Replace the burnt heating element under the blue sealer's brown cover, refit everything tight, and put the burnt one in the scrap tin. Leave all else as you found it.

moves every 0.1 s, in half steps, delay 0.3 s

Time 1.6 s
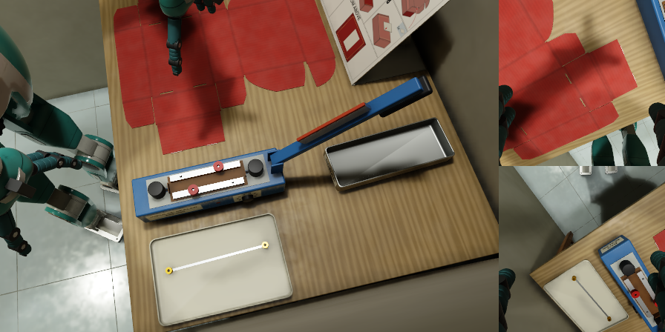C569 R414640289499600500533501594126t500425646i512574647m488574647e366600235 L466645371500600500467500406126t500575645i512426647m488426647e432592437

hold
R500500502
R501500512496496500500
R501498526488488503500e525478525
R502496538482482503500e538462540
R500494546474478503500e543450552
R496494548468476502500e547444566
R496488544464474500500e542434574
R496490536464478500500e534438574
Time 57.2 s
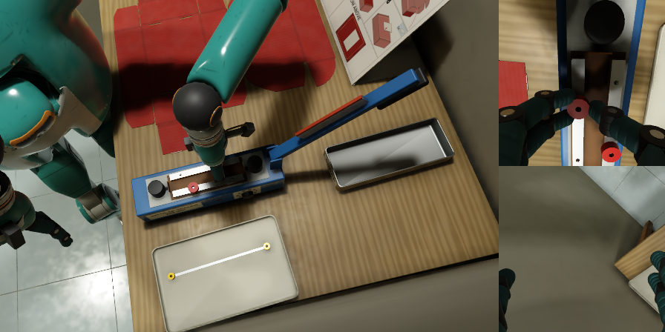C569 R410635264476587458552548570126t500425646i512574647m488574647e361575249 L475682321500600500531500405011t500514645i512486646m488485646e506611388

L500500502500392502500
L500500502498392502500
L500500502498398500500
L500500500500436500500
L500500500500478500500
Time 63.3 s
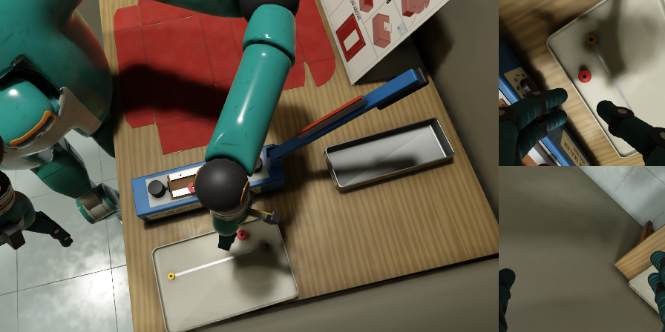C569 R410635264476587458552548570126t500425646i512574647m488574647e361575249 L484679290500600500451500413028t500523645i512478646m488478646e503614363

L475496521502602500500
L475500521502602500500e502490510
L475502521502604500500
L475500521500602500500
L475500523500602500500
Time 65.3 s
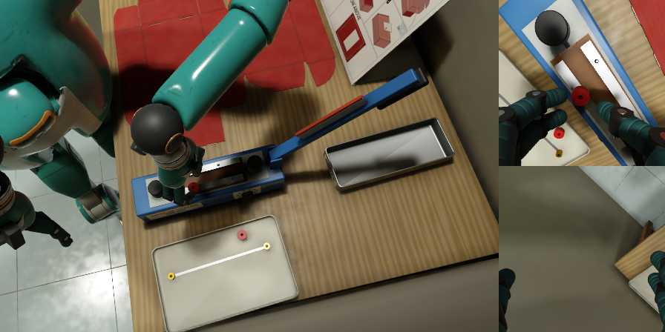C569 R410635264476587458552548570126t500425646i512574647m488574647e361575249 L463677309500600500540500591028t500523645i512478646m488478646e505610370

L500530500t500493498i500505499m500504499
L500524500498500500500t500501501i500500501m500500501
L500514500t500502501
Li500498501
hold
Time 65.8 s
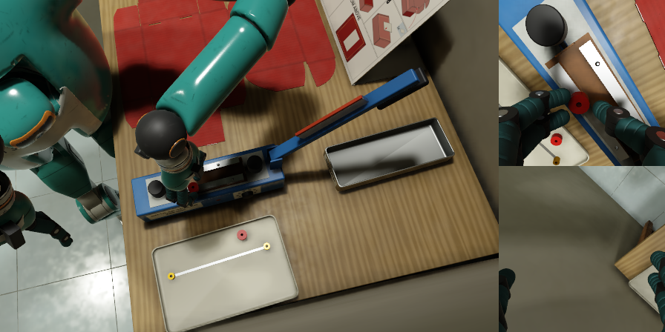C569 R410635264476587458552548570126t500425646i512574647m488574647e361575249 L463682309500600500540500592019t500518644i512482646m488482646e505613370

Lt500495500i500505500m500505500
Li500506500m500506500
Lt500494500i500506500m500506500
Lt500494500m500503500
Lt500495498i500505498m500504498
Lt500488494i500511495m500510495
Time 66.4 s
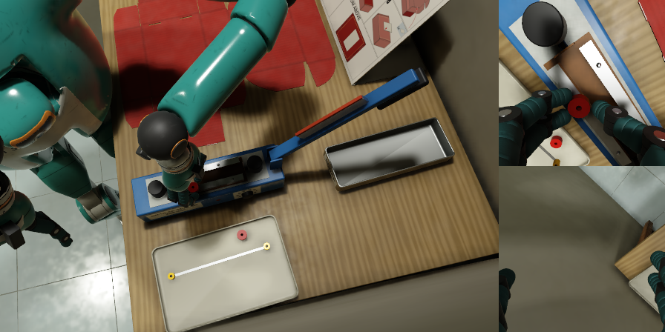C569 R410635264476587458552548570126t500425646i512574647m488574647e361575249 L463683309500600499540501592016t500517646i512484647m488484647e505614371

Lt500481490i500516493m500516493
Lt500480489i500517492m500516493
Lt500480490i500517493
hold
Lt500481491
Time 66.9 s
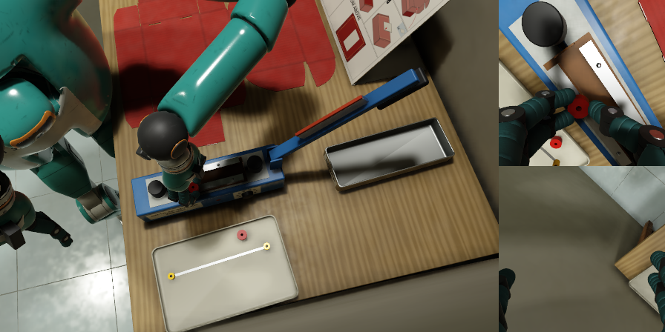C569 R410635264476587458552548570126t500425646i512574647m488574647e361575249 L463683309500600500540500592010t500513645i512486646m488486646e505614371

hold
hold
hold
hold
L500498498
hold
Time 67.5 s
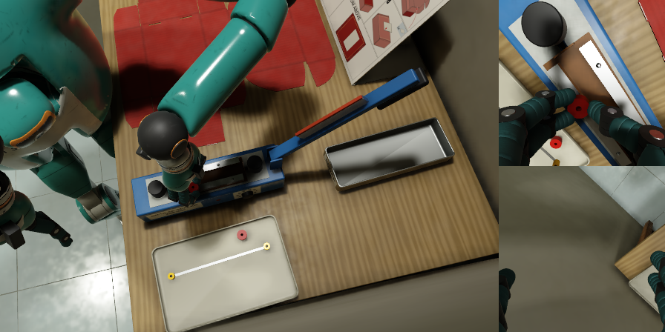C569 R410635264476587458552548570126t500425646i512574647m488574647e361575249 L463683309500600500540500592010t500514645i512486646m488487646e505614371

hold
L500496500500478500500
L500496500500454500500
L498498500500444500500
L498498500500444500500
L500498498500444500500e500496498
L500498498500444500500
L500498498498444500500
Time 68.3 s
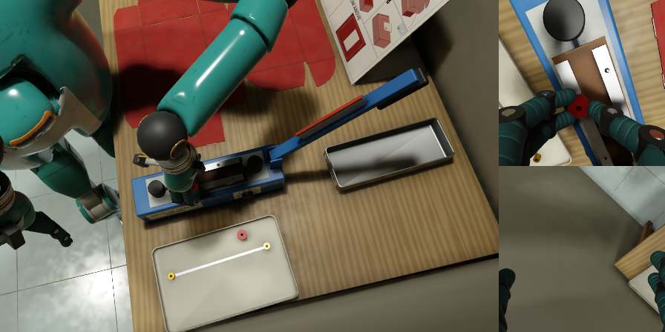C569 R410635264476587458552548570126t500425646i512574647m488574647e361575249 L463683309500600500514500599010t500514645i512486646m488487646e505615371

L500498498498444500500
L500498498500444502500
L500498498500444502500
L500498498500444500500
L500498498500440500500
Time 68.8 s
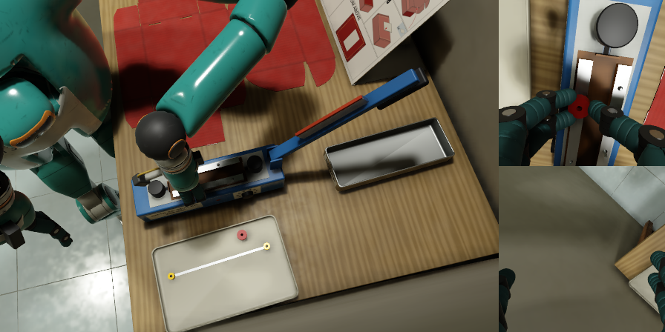C569 R410635264476587458552548570126t500425646i512574647m488574647e361575249 L462683309500600499458501591010t500514645i512487646m488487646e505615370

L500498498500422500500
L500498498498402500500
L500498496498392500500e500500498
L500498496500388502500
L500498496500388502500
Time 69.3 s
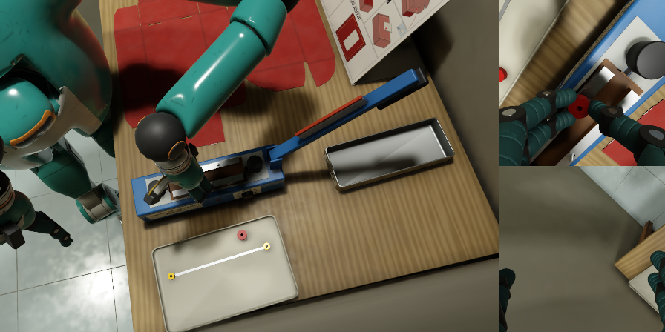C569 R410635264476587458552548570126t500425646i512574647m488574647e361575249 L462683309500600500417500556010t500514645i512487646m488487646e504616370

L502498498498388500500
L502498498498390500500
L502498498500390500500t500480490m500514495
L504498498500388502500e500502498
L504498498498388502500
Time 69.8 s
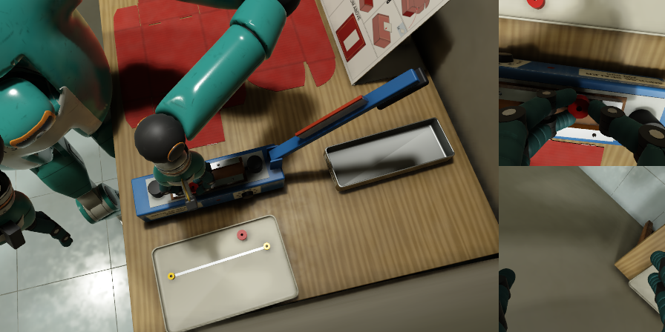C569 R410635264476587458552548570126t500425646i512574647m488574647e361575249 L462683308500600499414500449010t500514645i512487646m488487646e504619370

L504498500498388500500
L504498500500388500500
L504498500500388502500
L502498500500390502500
L502498502500388500500
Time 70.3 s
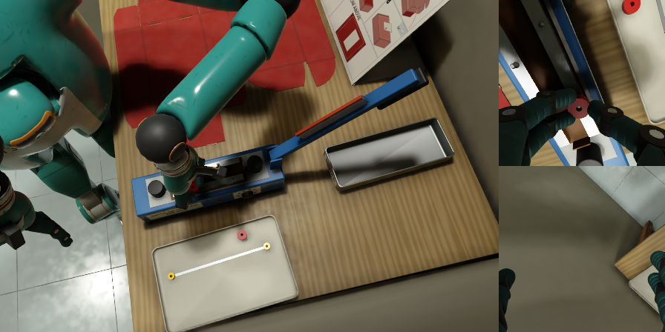C569 R410635264476587458552548570126t500425646i512574647m488574647e361575249 L463683308500600499500499400010t500514645i512487646m488487646e504621370

L502498502500388500500e500502502
L502498502498390500500
L502498502498390500500
L500498502500388500500
L500498502500388502500
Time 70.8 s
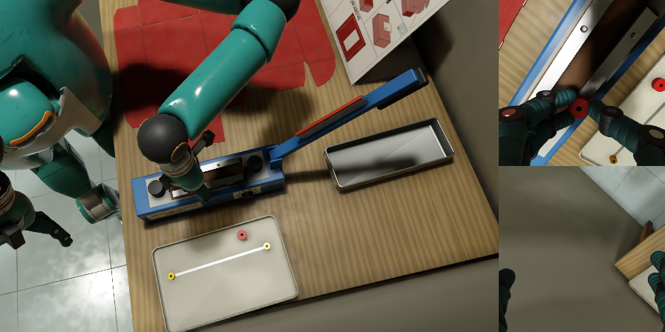C569 R410635264476587458552548570126t500425646i512574647m488574647e361575249 L463683308500600500586500449010t500513645i512487646m488487646e504622371

L500498502498390502500
L500498502498396500500t500485493i500512495m500511496e500502502
L500498500500432500500t500495498i500504499m500504499
L500496500500480500500t500501500i500499500m500499500
L500496498500540500500t500502500i500498500m500498500
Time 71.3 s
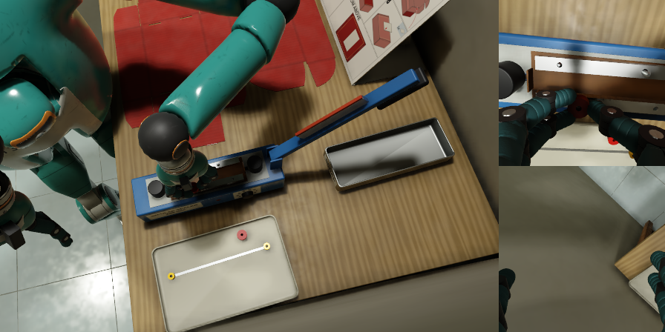C569 R410635264476587458552548570126t500425646i512574647m488574647e361575249 L463683309500600499588500547010t500513645i512487646m488487646e504625372

L502496498502586500500t500503500i500497500m500497500
L500496498502608498500t500503499i500497499m500496499
L500496498500612498500t500505500i500496499m500495500
L500498498500612500500m500496500
L500500500502610500500i500498500
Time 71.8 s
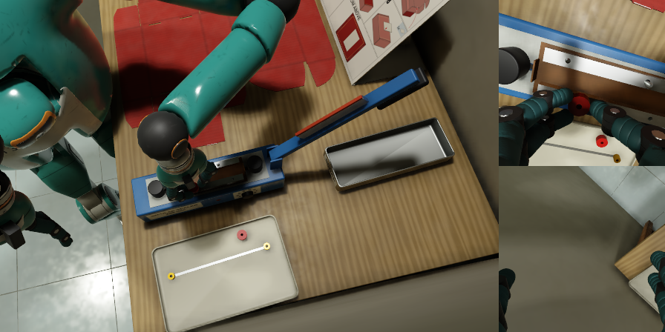C569 R410635264476587458552548570126t500425646i512574647m488574647e361575249 L463682308500600499593500536016t500517645i512483647m488484647e504624372

L498500498502612498500m500499500e500486496
L498500498500612498500
L498498498500612500500
L498502500502610500500
L498500498500610498500
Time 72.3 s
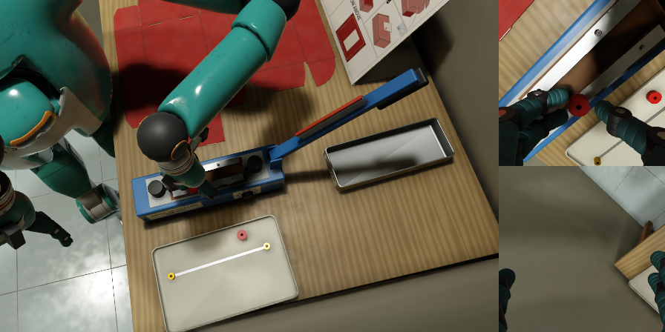C569 R410635264476587458552548570126t500425646i512574647m488574647e361575249 L463682308500600500579500438025t500521645i512479646m488479647e504622371

L498500500500612498500
L498500500500612498500
L498498500500612500500e502486498
L498498502502612500500
L498500502502612498500
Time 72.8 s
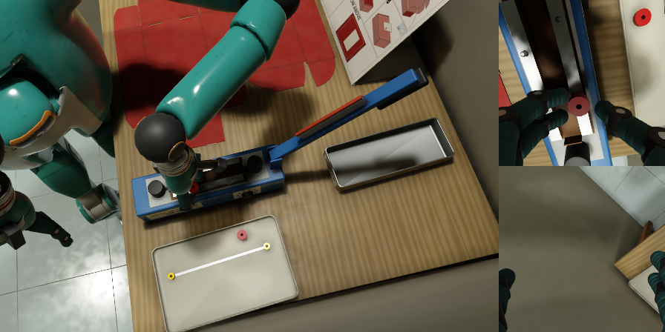C569 R410635264476587458552548570126t500425646i512574647m488574647e361575249 L463682308500600500487500401025t500521645i512479646m488479647e504620370

L498500502500612498500
L498500502500610500500
L500500502500612500500
L500500502502612500500
L500500504502612498500e500488500
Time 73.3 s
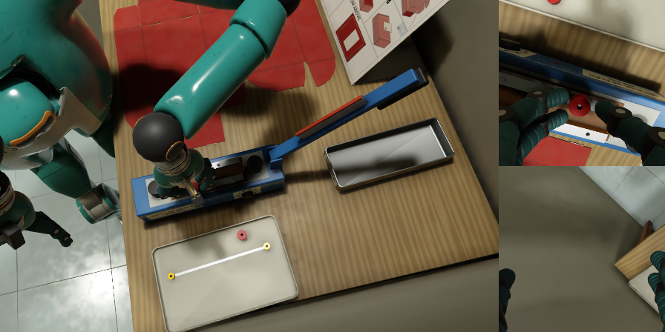C569 R410635264476587458552548570126t500425646i512574647m488574647e361575249 L462682308501600499404500471025t500521645i512479646m488479647e505617370

L500500502500610498500
L502498502500610500500
L502500502502610500500
L504502500500612498500
L502502500500612498500t500499500i500502500m500502500
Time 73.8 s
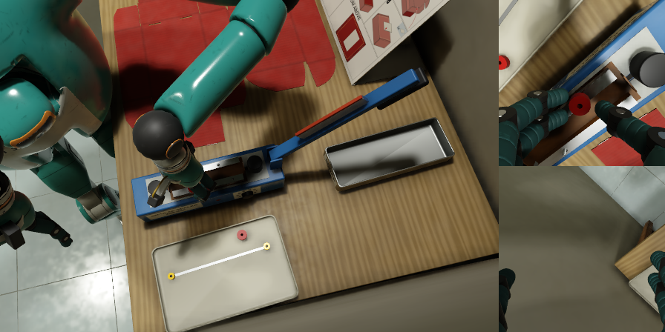C569 R410635264476587458552548570126t500425646i512574647m488574647e361575249 L462682309501600499420501560025t500521645i512479646m488479647e505615370

L502502502502612500500t500495499i500503499m500504499e500490500
L502502500502604500500t500497500i500503500m500503500
L502504498500568500500t500496500i500504500m500504500
L500504500500528500500t500496501m500504501
Li500504500m500504500
